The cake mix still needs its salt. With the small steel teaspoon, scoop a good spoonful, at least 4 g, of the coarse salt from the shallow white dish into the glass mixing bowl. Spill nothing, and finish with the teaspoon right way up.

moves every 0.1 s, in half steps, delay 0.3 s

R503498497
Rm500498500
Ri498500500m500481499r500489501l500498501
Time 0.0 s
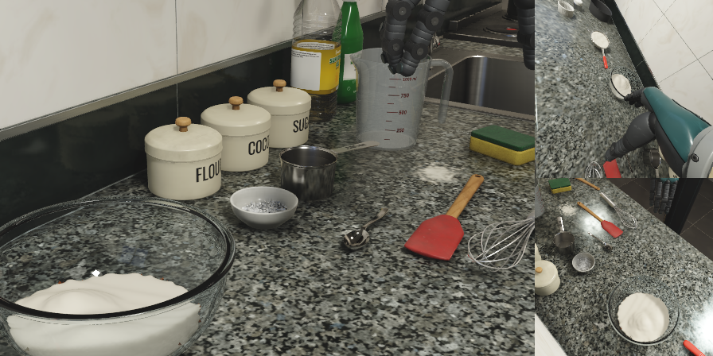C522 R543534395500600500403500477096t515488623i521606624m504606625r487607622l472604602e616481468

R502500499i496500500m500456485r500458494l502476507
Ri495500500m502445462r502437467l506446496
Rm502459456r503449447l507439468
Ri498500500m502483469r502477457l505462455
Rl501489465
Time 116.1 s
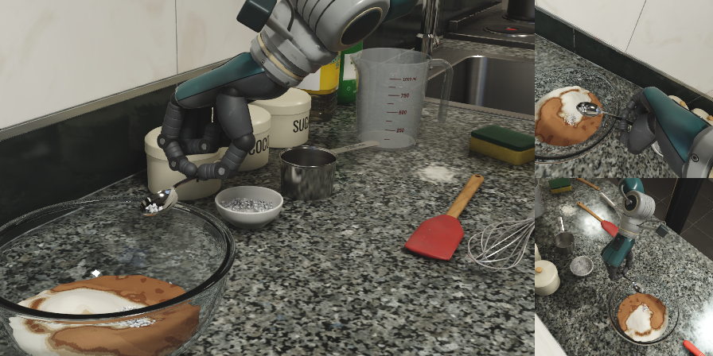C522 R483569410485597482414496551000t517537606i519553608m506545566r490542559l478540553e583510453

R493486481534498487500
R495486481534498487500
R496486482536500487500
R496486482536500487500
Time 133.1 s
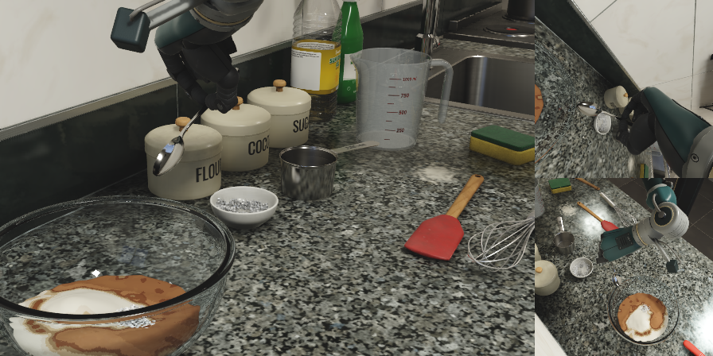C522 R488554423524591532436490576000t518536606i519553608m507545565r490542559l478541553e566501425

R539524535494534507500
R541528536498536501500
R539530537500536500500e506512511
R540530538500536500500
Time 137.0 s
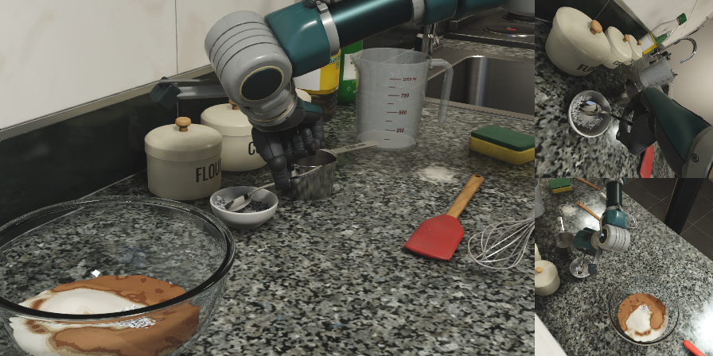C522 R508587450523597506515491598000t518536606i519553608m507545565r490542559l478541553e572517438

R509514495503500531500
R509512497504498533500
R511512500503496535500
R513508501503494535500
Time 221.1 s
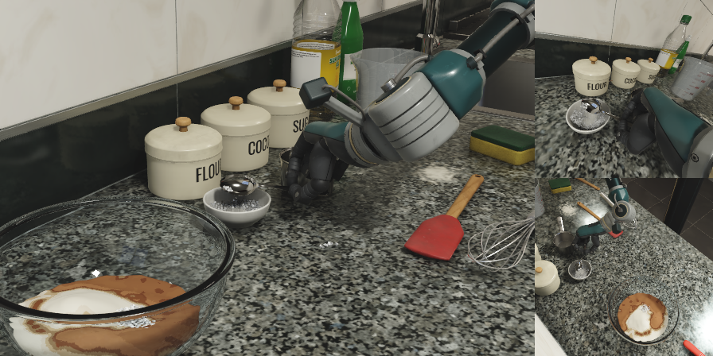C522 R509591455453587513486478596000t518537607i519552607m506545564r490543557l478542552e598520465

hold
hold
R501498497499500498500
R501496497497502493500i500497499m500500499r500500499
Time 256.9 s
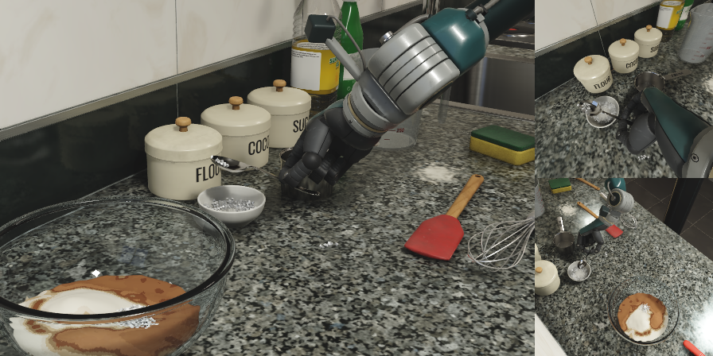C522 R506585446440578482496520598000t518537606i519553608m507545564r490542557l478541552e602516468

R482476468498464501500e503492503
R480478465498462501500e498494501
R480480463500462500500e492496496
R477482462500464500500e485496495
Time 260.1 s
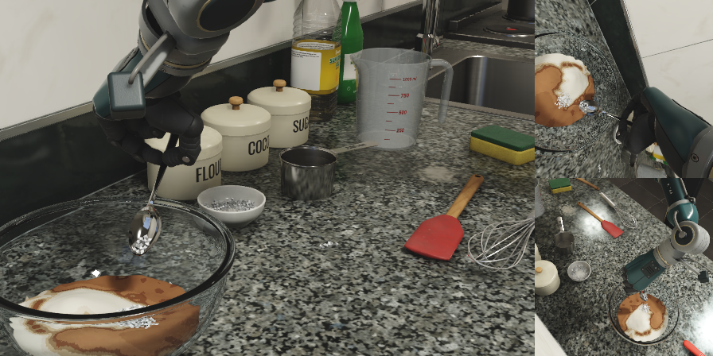C522 R479561401528586543411508544000t518537606i519553608m507545564r490542557l478541552e562499409

R498488484533498492500
R501490485528500494500
R505492490519500495500t500504497e519578397
R509494497514500497500e518558429
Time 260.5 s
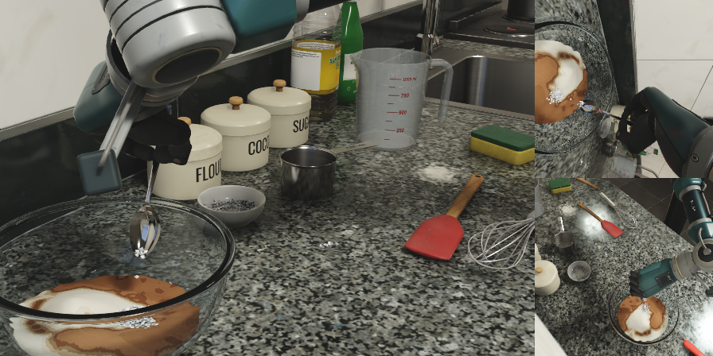C522 R477558398535567565411503545000t518537606i519553608m507545564r490542557l478541552e560510386

R515496499510500498500e506518483
R512496504506500500500e496496512
hold
hold
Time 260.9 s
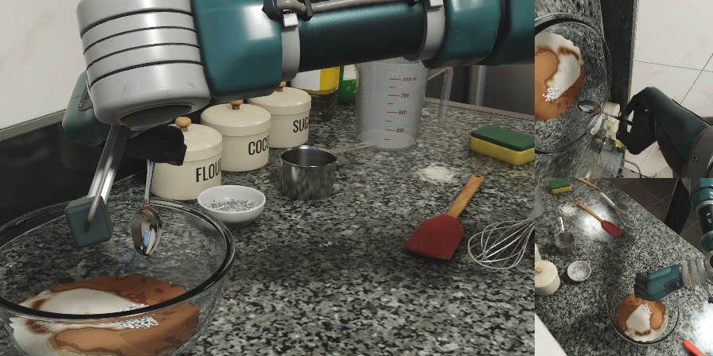C522 R478558397537559572411501546000t518537606i519553608m507545564r490542557l478541552e563520371

hold
hold
hold
R507492508494500502500e489476540
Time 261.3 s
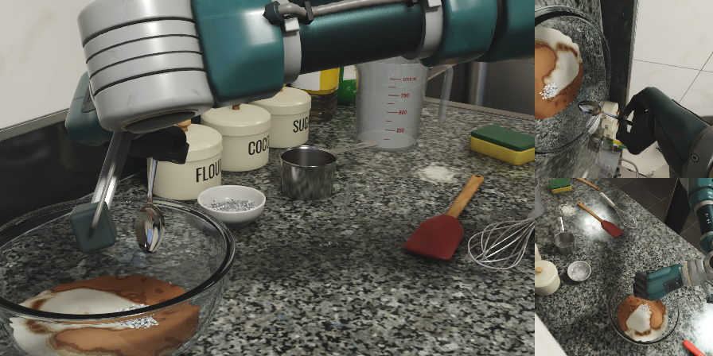C522 R478558398537558573411501546000t518537606i519553608m507545564r490542557l478541552e562519373

R510488515489500504500
R516478530479500508500
R523474538472502510500
R529470543468502512500
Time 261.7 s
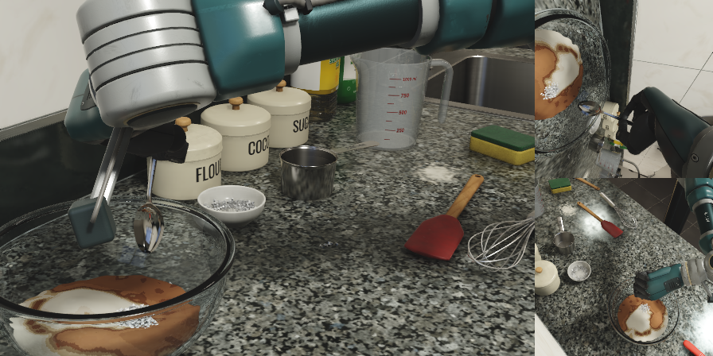C522 R478557398537560571411501545000t518537606i519552608m507545564r490542557l478541552e561517376

R531476544466502513500e519454614
R539488547464506513500e530466615
R551500551464508513500
R558510553466508511500
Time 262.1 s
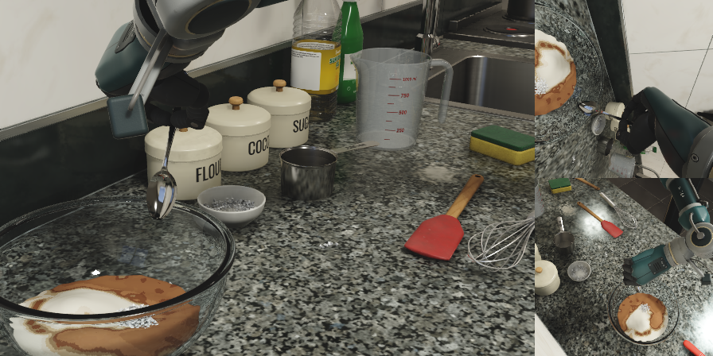C522 R482552406531576557411503545000t518537606i519552608m507545564r490542557l478541552e561503404

R563516555466510511500
R565522555466510513500
R568528556471510513500
R572536556474508512500e583526597
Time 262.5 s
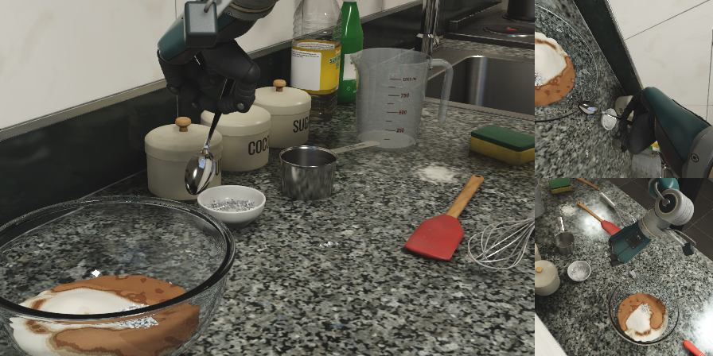C522 R492554417525590534413506549000t518537606i519552608m507545564r490542557l478541552e570498431

R577544559477506513500e589528589
R580548560477506513500
R580550560480508514500
R580552560481508513500
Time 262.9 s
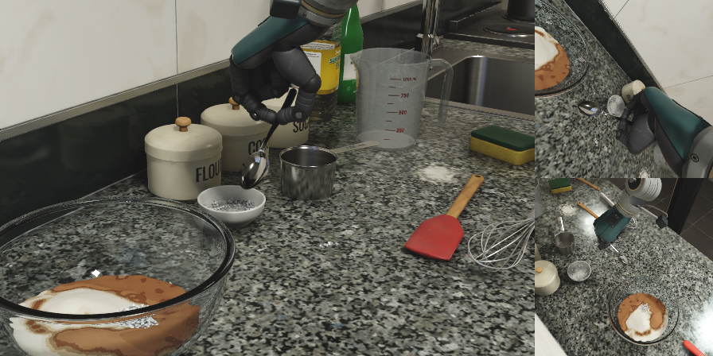C522 R506561429517598513415508553000t518537606i519553608m507545564r490542557l478541552e586502455

R579552558481506513500
R574552556480504514500
R571552553481504513500
R558552542483504511500
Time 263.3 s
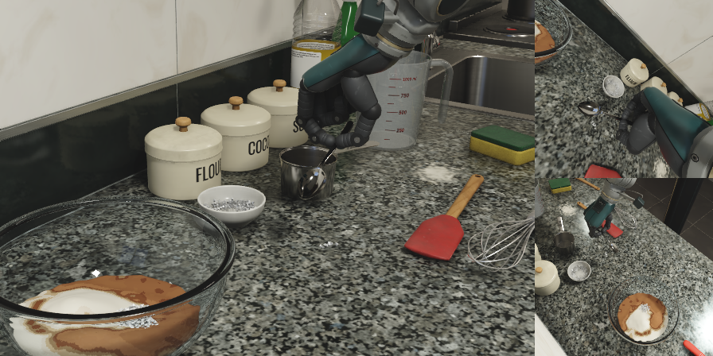C522 R523573442506600497418507556000t518537606i519553608m507545564r490542557l478541552e609511471

R542554531485502510500e567518509
R529554521486500509500
R523552515488500509500
R517544511488502509500
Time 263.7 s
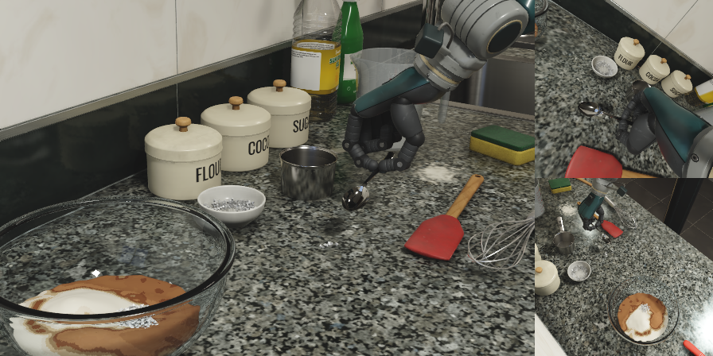C522 R536585453496599484419507558000t518537606i519553608m507545564r490542557l478541552e632517478

R511534507488502509500
R508524504490500508500
R505518502490500508500
R502510499491500505500
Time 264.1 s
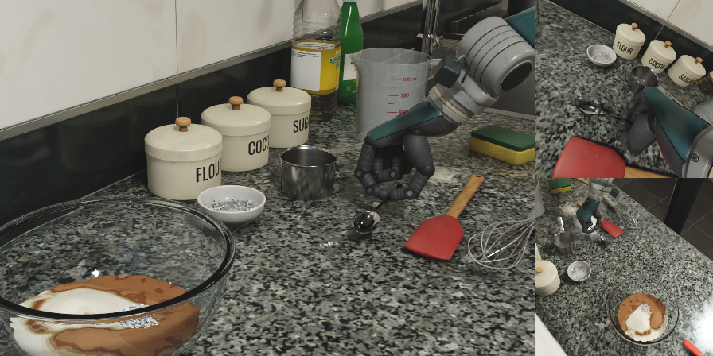C522 R540595456490596475418506557000t518537606i519553608m507545564r490542557l478541552e639519479

R502506499495500504500
hold
R501500497
hold
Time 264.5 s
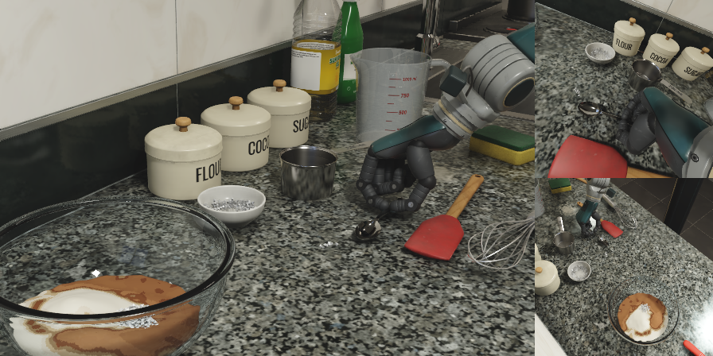C522 R540599456485594468418506557000t518537606i519553608m507545564r490542557l478541552e641519479

hold
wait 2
R501492497
R501484497
R503474497
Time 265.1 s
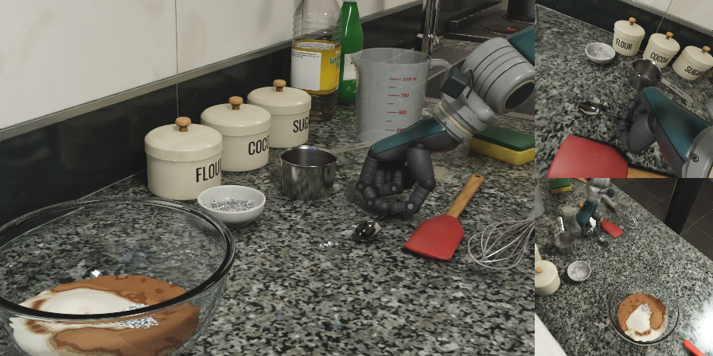C522 R540599456485594468418506557000t518537606i519553608m507545564r490542557l478541552e641519479

R503464497
R499462498500504500500
R496466495501510497500
R488474490503520497500e485506499
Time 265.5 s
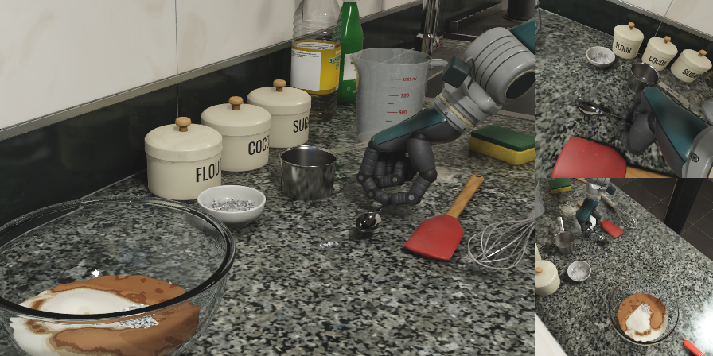C522 R540595456485594468418506557000t518537606i519553608m507545564r490542557l478541552e643519479

R481484484505528496500
R478488482507532495500
R478490482507534495500
R478492482507534495500
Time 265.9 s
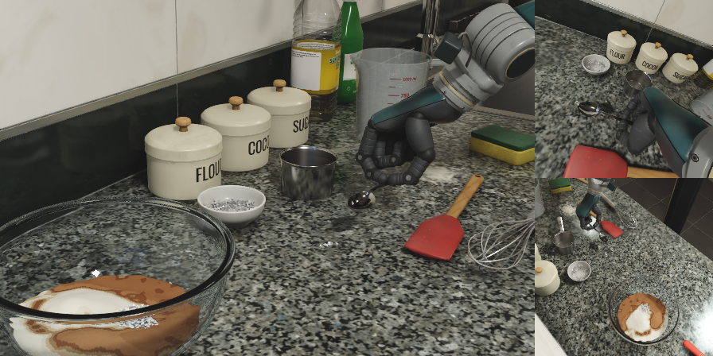C522 R538589455483594471425507566000t518537606i519553608m507545564r490542557l478541552e643519479

R478492482506536493500
R478490482506536493500
R478490482507536495500
R477490485507536495500
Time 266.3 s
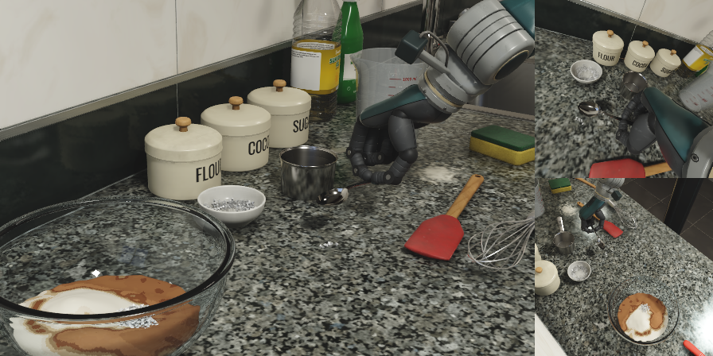C522 R533587452480596480444506583000t518537606i519553608m507545564r490542557l478541552e630517478

R477490485504534494500
R476488488505532492500
R475488490507532489500t499504498
R473488495506530483500
